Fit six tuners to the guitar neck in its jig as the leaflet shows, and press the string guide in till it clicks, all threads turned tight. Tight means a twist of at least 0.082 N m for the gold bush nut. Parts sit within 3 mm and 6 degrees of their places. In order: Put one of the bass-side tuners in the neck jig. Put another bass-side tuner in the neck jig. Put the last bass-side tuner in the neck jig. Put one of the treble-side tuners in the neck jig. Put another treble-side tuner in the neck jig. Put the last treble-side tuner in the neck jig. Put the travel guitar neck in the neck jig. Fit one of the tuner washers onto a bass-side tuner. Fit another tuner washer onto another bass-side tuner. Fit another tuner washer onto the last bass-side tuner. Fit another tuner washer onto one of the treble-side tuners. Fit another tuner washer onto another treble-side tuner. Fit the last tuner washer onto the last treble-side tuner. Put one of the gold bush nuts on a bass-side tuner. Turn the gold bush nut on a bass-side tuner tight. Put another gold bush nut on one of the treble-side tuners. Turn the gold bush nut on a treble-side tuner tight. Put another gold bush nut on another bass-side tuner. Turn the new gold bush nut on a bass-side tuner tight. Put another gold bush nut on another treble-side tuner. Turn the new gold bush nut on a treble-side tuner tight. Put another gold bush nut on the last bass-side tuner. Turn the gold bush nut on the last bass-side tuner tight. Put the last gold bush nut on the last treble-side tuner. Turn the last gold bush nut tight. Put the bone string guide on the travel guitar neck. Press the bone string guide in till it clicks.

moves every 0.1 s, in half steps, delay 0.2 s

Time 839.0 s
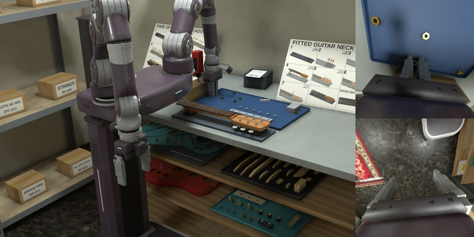C523 R459677545500600499563500578094e452553566 L535693765500600499438499422015e524571743

L499482498
L500490500
L500496500
hold
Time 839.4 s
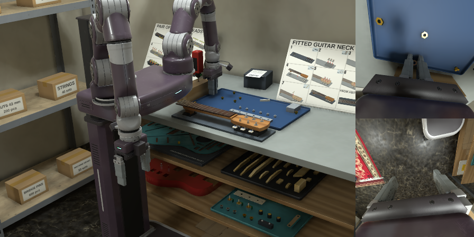C523 R459677545500600500563500578094e452553566 L535690765500600500438500422015e523568742

hold
L506498490
L512498481
L515498475
L516500472
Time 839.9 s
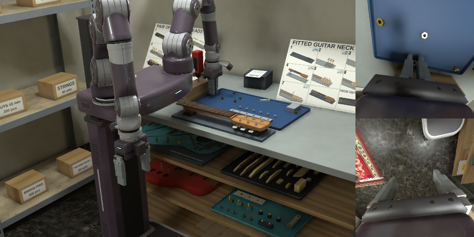C523 R459677545500600500563500578094e452553566 L536690763500600500438500422015e524568741

L516500472
L517498474
L517498474
L518498471
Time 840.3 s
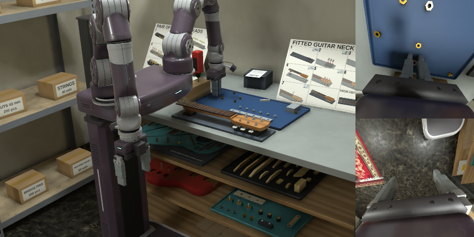C523 R459677545500600500563500578094e452553566 L540690758500600500438500422015e528567738

L518500471
L516500472
L517498474
L519498473
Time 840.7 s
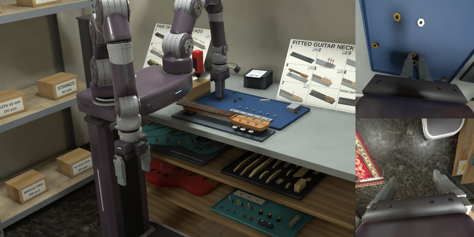C523 R459677545500600500563500578094e452553566 L543690752500600500438500422015e531566734

L518498471
L516498472
L516500472
L516500472
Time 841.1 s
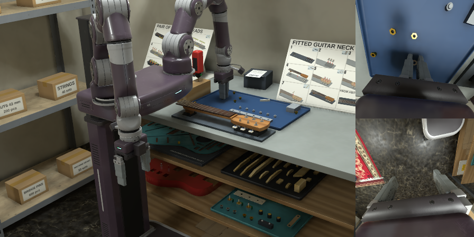C523 R459677545500600500563500578094e452553566 L547690746499600500438500422015e535566731

L517498474
L519498473
L518498471
L516498472
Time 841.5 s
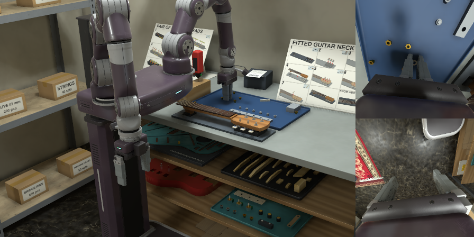C523 R459677545500600500563500578094e452553566 L551690740499600500438500422015e538565727

L517498474499500498500
L517498474
L517500474
L517500474
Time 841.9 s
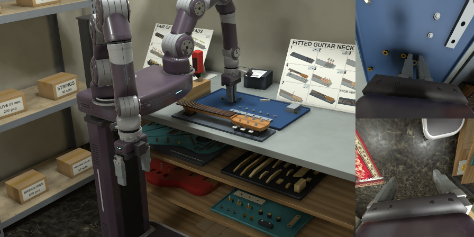C523 R459677545500600500563500578094e452553566 L555690734500600500438500422015e541565723

L516498472
L516498472
L519498473
L519498473
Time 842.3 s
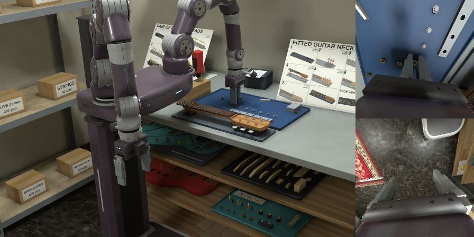C523 R459677545500600500563500578094e452553566 L559690728500600500438500422015e544565718

L517498474
L515498475
L513498476
L511498479
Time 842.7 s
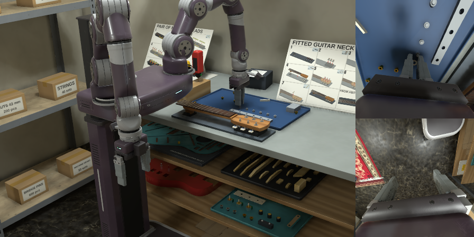C523 R459677545500600500563500578094e452553566 L563690722500600500438500422015e547565714

L507498489
hold
hold
hold
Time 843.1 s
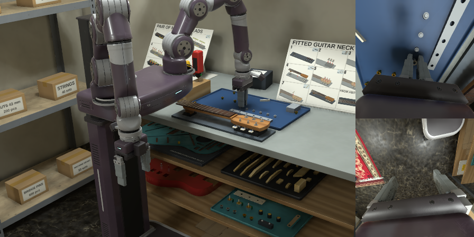C523 R459677545500600500563500578094e452553566 L565690719500600500438500422015e548565711

hold
hold
hold
L497500502
hold
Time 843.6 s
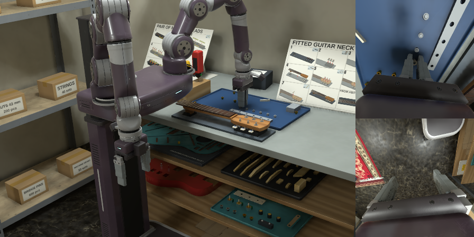C523 R459677545500600500563500578094e452553566 L565690719500600500438500422015e548565712

hold
hold
L498500501
L495502503
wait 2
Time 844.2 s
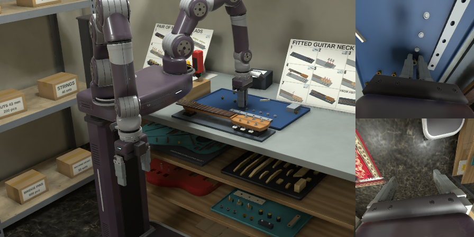C523 R459677545500600500563500578094e452553566 L564690719500600500438500422015e548565712

L498500501
L498504501
L500506500
L500506500
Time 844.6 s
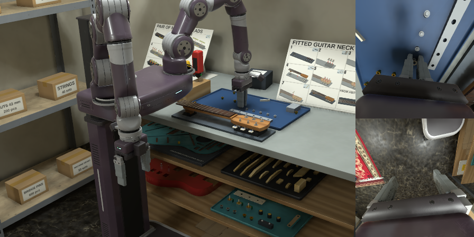C523 R459677545500600500563500578094e452553566 L564691719500600500438500422015e548566712

L497506499
L497506499
hold
L498500501500500500495
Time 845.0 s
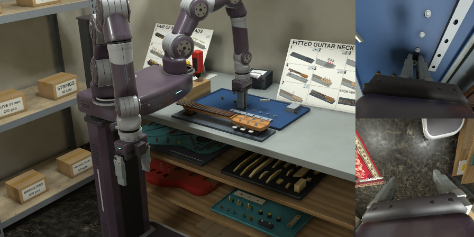C523 R459677545500600500563500578094e452553566 L564692719500600500438500422015e549567713

hold
hold
hold
L499494498
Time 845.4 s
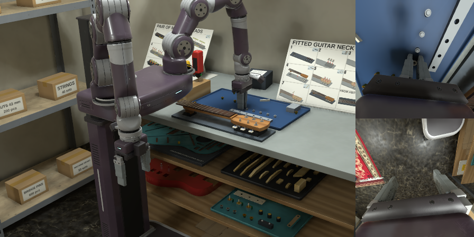C523 R459677545500600500563500578094e452553566 L564693719500600500438499422014e549567713

L499472491500502500500
L499448479500504500500
L496434446500508500500
L497428416500512500500
L496438395498514501500
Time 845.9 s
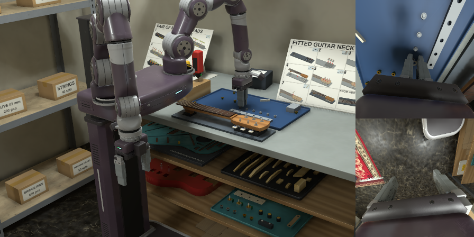C523 R459677545500600499563500578094e452553566 L564685716500600500436500423014e545559707

L495452386497516502500
L497470381497518502500
L498484375498518501500
L496494372496518500500
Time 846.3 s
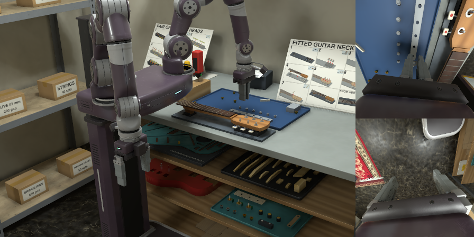C523 R459677545500600500563500578094e452553566 L564673694500600501428501431014e540550689

L495498370496518500500
L496500379496516500500
L496500395497514502500
L496506423497510502500
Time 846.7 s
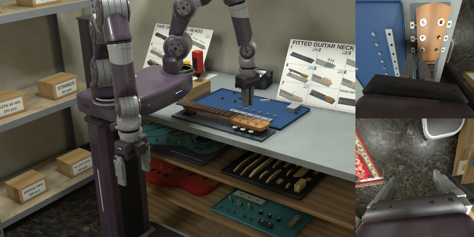C523 R459677545500600500563500578094e452553566 L563672667500600502419501441014e538550672

L496512451497508499500
L497520476497504499500
L499524491
L499516498
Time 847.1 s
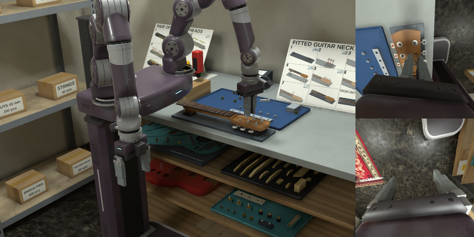C523 R459677545500600500563500578094e452553566 L562674652500600501415500447014e539553664

L498506501
hold
hold
L501508502
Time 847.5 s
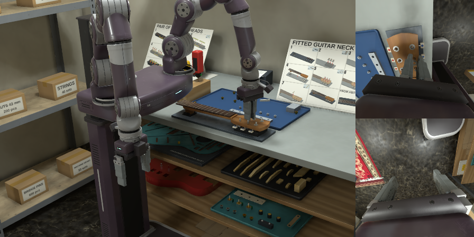C523 R459677545500600500563500578094e452553566 L562677652499600500415500447014e541555663

L501516502499500498500
L499518503
L498514501
L498512501
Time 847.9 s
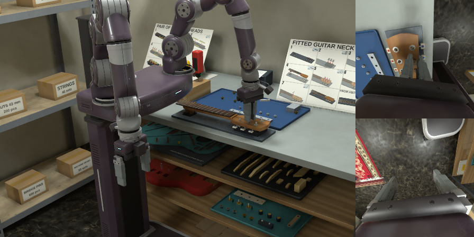C523 R459677545500600500563500578094e452553566 L562680652500600500415500447014e542557663

L498512501
hold
hold
hold
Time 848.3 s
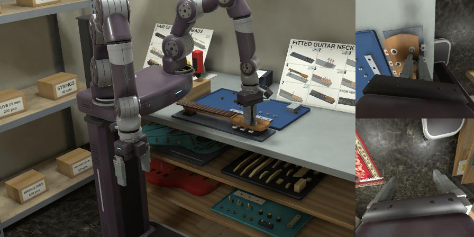C523 R459677545500600500563500578094e452553566 L562683652500600500415500447014e544559662

L499498503500500500510
L499498503500500500507
hold
L498500501
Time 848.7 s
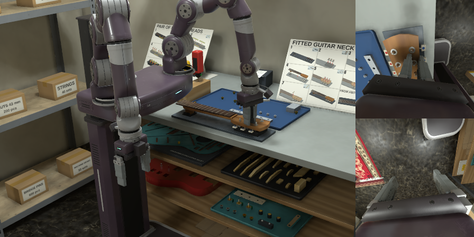C523 R459677545500600500563500578094e452553566 L562683652500600500415500447021e544559662

L498496501
L498480501
L498466501
L498464501
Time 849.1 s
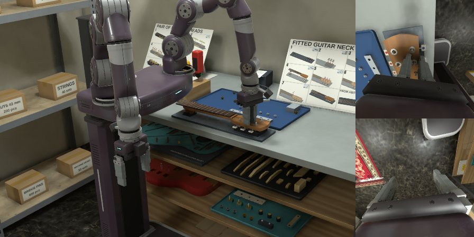C523 R459677545500600500563500578094e452553566 L562681652500600500415500447021e543557662

L498472501
L499484503
hold
hold
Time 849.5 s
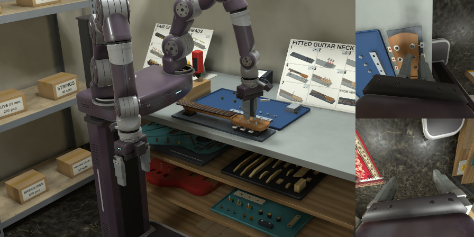C523 R459677545500600500563500578094e452553566 L562675652500600500415500447021e539553664

hold
L496478509500502500500
L492460521501508502493
L482466555502518503500
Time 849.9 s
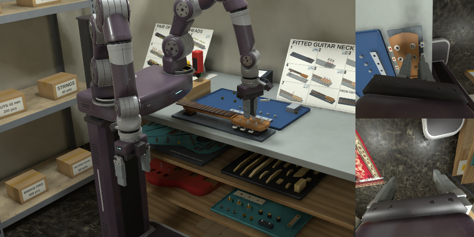C523 R459677545500600500563500578094e452553566 L562674652500600500415500447021e538552665

L470484590506528506500
L463494610507536508500
L461498619508540509500
L460500621507540512500
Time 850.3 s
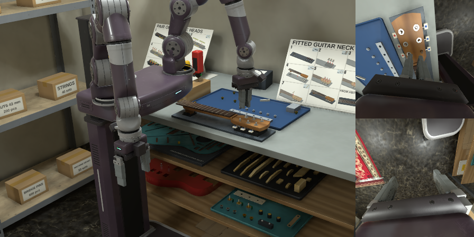C523 R459677545500600500563500578094e452553566 L557669669497600502406498465014e534547675

L460500621507540512500
L459500620507540512500
L458498621507540512500
L459498622507540512500
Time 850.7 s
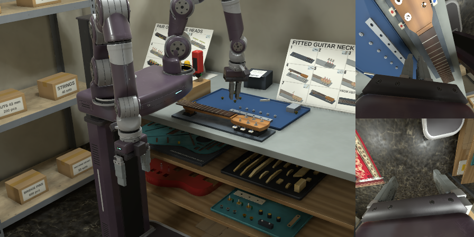C523 R459677545500600500563500578094e452553566 L549669694490599507401491494014e534546689

L460498621505540513500
L460496621506540515500
Re498500501 L460496621506538515500e489506564
L459502620505538516500
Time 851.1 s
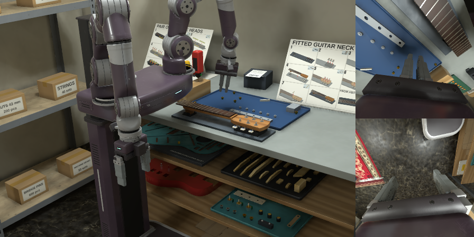C523 R459677545500600500563500578094e452553566 L540669720485598512404482523014e531546704

L463512618505538516500
L465528609504536514500
L466542599502532515500
L471548585503528512500
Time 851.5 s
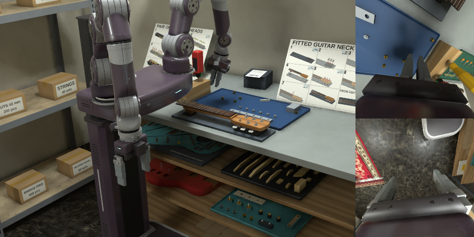C523 R459677545500600500563500578094e452553566 L533673744479596517416473547014e530551720

L478548569503522510500
L485538549502516508500
L491524531501510506500
L496510516502506503500
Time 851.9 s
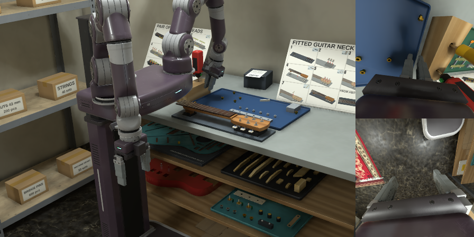C523 R459677545500600500563500578094e452553566 L528683759475595521427467561014e530562731

L499502505
hold
hold
hold
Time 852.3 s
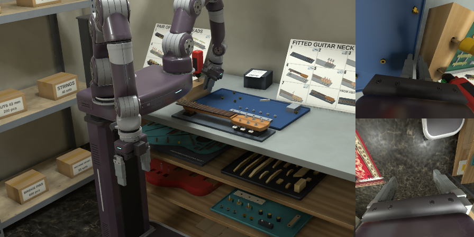C523 R459677545500600500563500578094e452553566 L527684761474594522430466562014e530563733

hold
Re502500499 Le488506484
hold
hold
hold
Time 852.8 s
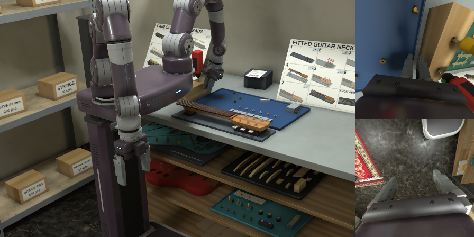C523 R459677545500600499563500578094e452553566 L527685762474594522430466562014e529564731

hold
hold
L498514504502500499500
L498528508
